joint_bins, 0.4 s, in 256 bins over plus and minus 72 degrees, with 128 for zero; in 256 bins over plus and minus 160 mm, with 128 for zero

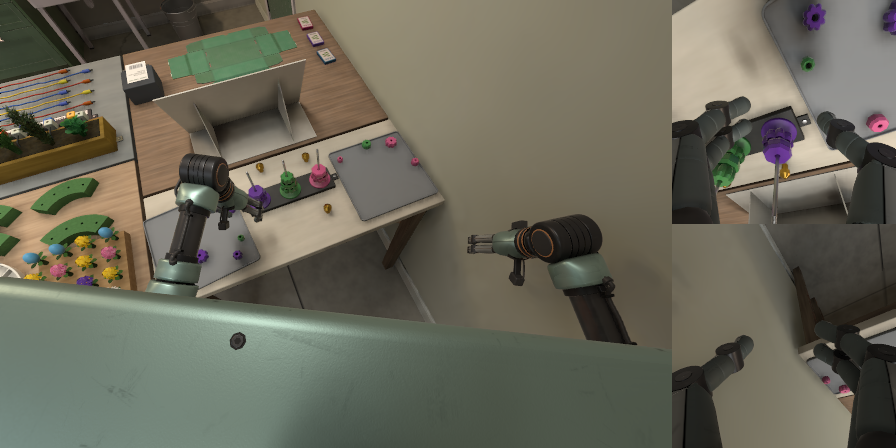R joints -17 35 122 28 -83 -72, 401 -340 170, 30 0 -95, 0 100 0, 57, tips 0 -38 146, 12 36 147, -12 36 146. L joints 1 13 102 12 -96 -83, 451 301 123, 12 1 -99, -7 100 0, 62, tips 0 40 146, 12 -38 147, -12 -38 147. Torso joints 875. Base. Camera 114 6 815, 43 5 -90, 10 -99 0

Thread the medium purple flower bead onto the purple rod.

128 128 128 128 128 128 116 128 128 128 128 128 128 128 128 128 106 161 128 158 153 140 125 128 128 128 128 128 128 128 128 128 128 128 128 128
